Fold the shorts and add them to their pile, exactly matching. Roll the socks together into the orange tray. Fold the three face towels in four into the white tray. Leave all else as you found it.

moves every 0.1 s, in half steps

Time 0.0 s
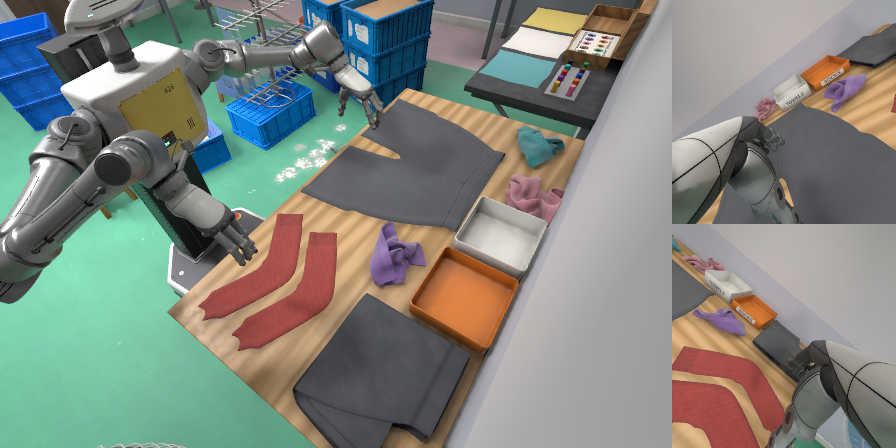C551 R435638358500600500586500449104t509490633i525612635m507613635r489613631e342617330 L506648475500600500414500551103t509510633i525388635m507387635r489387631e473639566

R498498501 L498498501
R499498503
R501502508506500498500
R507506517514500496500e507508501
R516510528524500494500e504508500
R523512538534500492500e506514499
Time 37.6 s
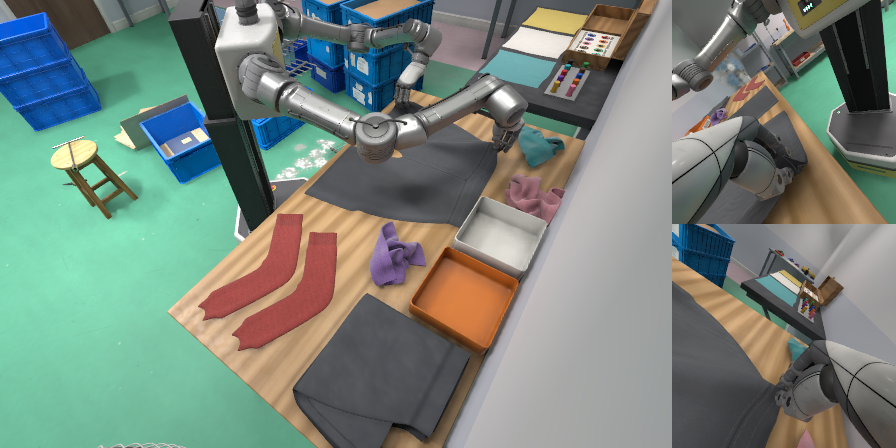C551 R617677471500600500568500574000t519550631i523565637m506560636r489553631e516634433 L552685554497600496560505580000t519451631i527436636m506437636r489442631e511657632

R496492500t503525487 L490460491501498497500t502476488m499512495r500501500
R496492500t503525487 L488460492502496499500t502476487i495521491
R494492501t503525487 L488460492t502475487m500512495r500501500
R493490499t503525487 L487458490502496499500t502475487i497522491
R492490497t503525487 L484458487t502475487
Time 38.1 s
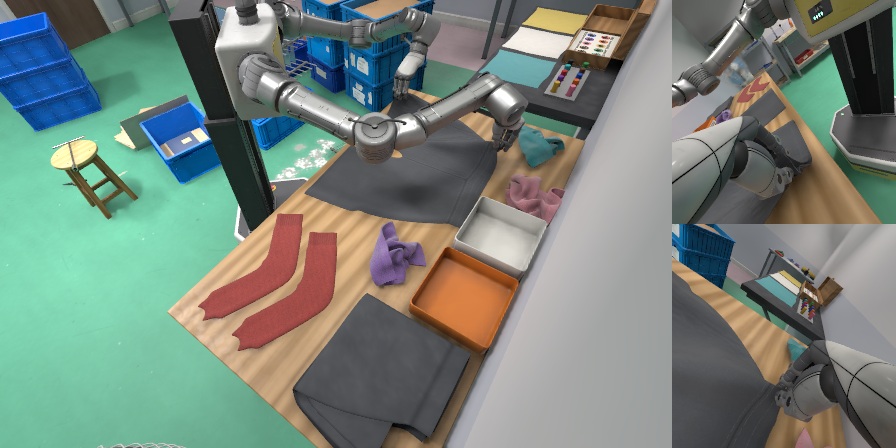C551 R616676470500600500568500574000t519550631i523565637m506560636r489553631e516633432 L550675551498600498558503582000t519451631i526437636m506439636r489443631e513652632

R494488496t503525487 L482456484502496499500t502475487r500501500
R494488496t503525487 L479454481501496497500t503475487
R494486496t503525487 L478454479501496497500t503475487m499511495
R491486495t503525487 L476456480502496499500t503475487r500501500
R491484495t503525487 L475456478502496499500t503475487
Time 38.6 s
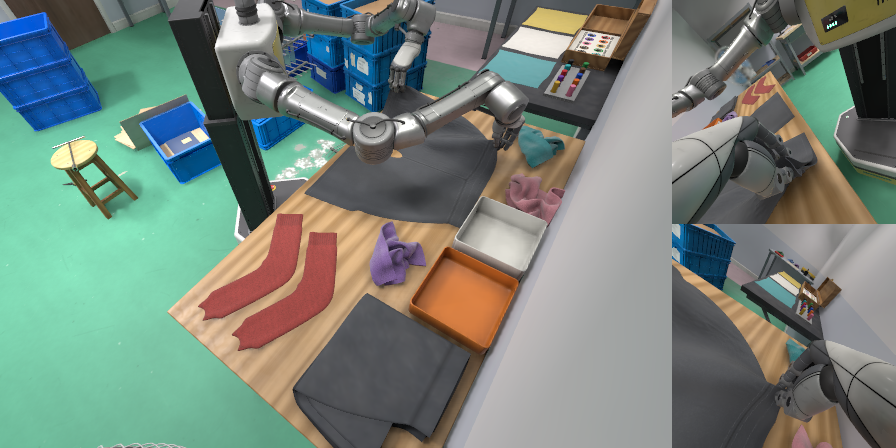C551 R615673469500600500568500574000t519550631i523565637m506560636r489553631e515632431 L545664546500600500555500584000t519450631i529438636m506440635r489444632e515647631

R491486493t503525487 L475458478500496500500t503475487
R491486495t503525487 L477460477t503475487
R493486494t503525487 L476464475500496500500t503475487
R493486494t503525487 L475468474t503475487
R491486493t503525487 L473468473t503475487
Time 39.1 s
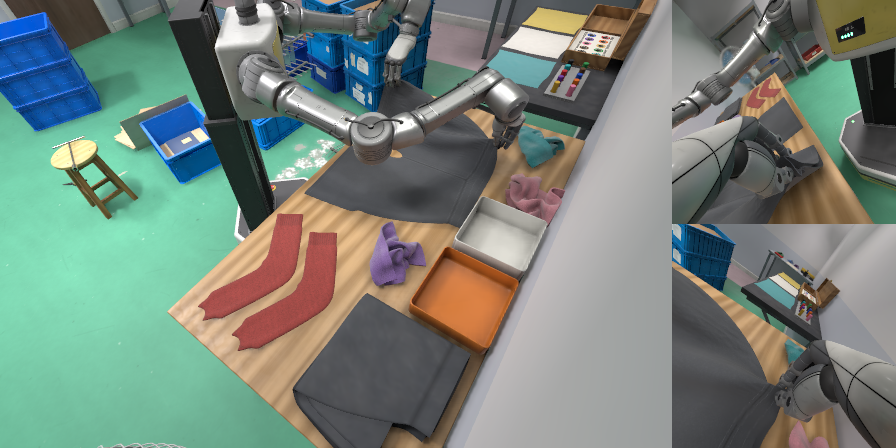C551 R614670467500600500568500574000t519550631i523565637m506560636r489553631e514631429 L539655539500600500552500585000t519450631i529438636m506440636r489444632e518642627

R490486491500502500500t503525487 L472468471500498500500t503474487
R490486491t503525487 L471470469500496500500t503474487
R491486493t503525487 L471472469498496501500t503474487i493521491r500501500
R491486493t503525487 L469472470t503474486m500512494
R491486493497502499500t503525487 L471472469500498500500t503474486
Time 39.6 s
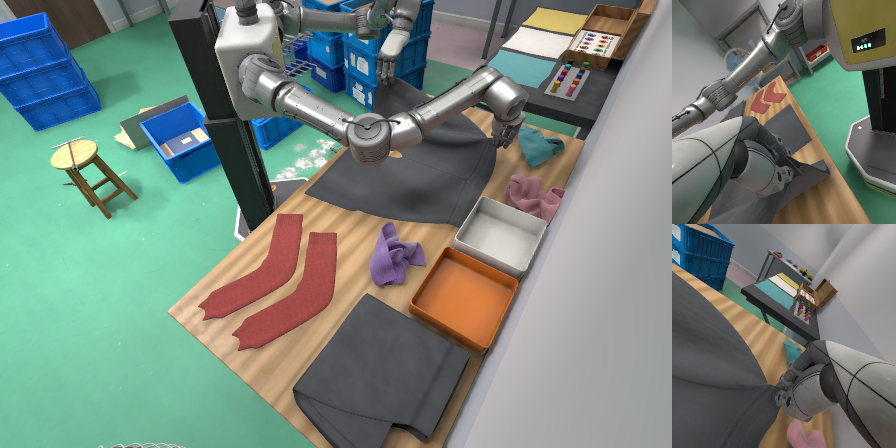C551 R612667464500600500568500573000t519550631i523565637m506560636r489553631e512630426 L532647531500600500550500587000t519450632i528437636m506439636r489445632e520639622

R491486493t503525487 L472476471499498498500t503474486i494522490
R492488492500502500500t503525487 L475480474t503474486
R493490494t503525487 L481482480498498501500t503474486
R494492496t503525487 L484484483t503474486
Rt503525487 L487490490500498500500t503474486
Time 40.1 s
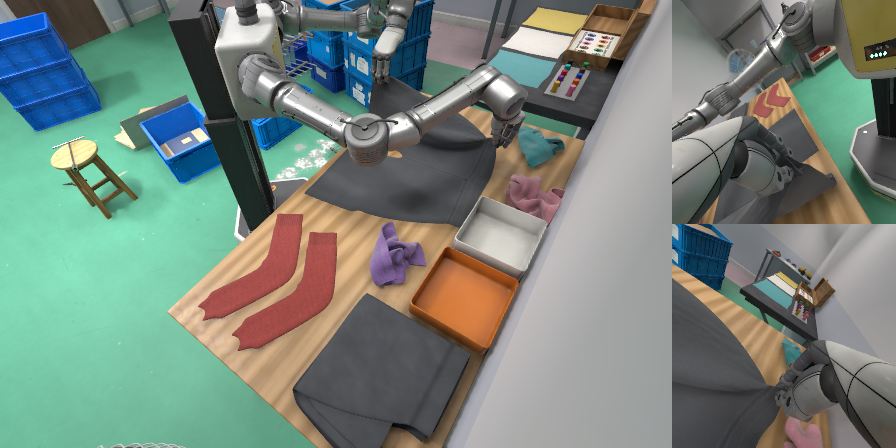C551 R611665462500600500569500572000t519550631i523565637m506560636r489553631e510629424 L528643525500600500549500587000t519450632i529438636m506439636r489445632e521635617

Rt503525487 L492494497t503474486
Rt503525487 Lt503474486
Rt503525487 Lt503474486
Rt503525487 Lt503474486
Rt503525487 Lt503474486
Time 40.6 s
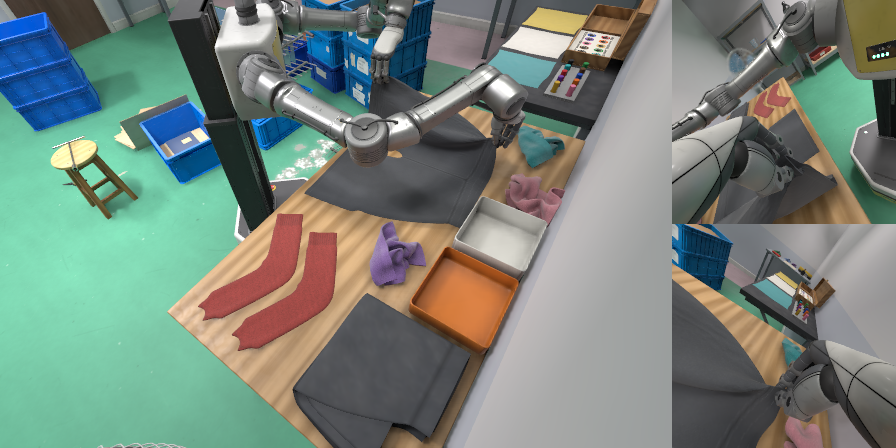C551 R611665462500600500569500572000t519550631i523565637m506560636r489553631e510628424 L527643524500600500548500588000t519450632i529438636m506439636r489445632e521635617

Rt503525487 Lt503474486
Rt503525487 Lt503474486
Rt503525487 Lt503474486
Rt503525487 Lt503474486
Rt503525487 Lt503474486
